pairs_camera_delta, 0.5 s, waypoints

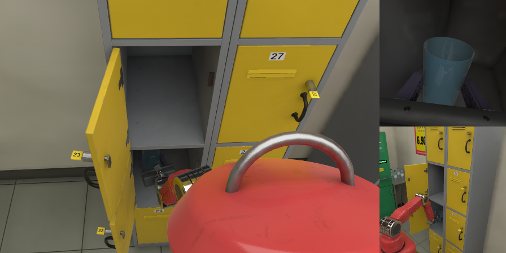R -172 123 1546, -35 -49 80, 93 -24 27, 68. Camera 1410, 7 -62 -78

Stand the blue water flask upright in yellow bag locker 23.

position x=+33 y=+31 z=-190 rotation rx=+0.5 ry=-6.3 rz=-8.0 grip=-11
